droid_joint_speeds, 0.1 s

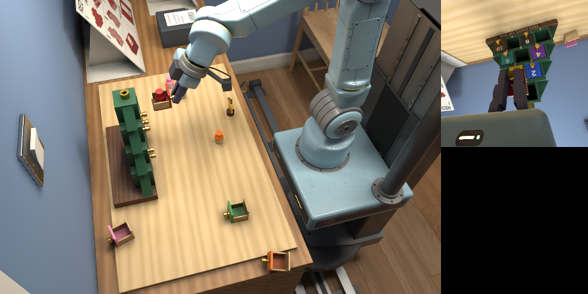R joints -3 -1 -9 117 -8 42 -17, 485 -41 1021, 46 -2 -89, 4 100 0, 11. Torso joints 381. Camera 552 618 1678, -16 -59 -79, -97 25 0

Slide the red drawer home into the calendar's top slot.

[-0.04, 0.15, 0.05, -0.25, -0.07, 0.11, 0.09, 1.00, 0.000]
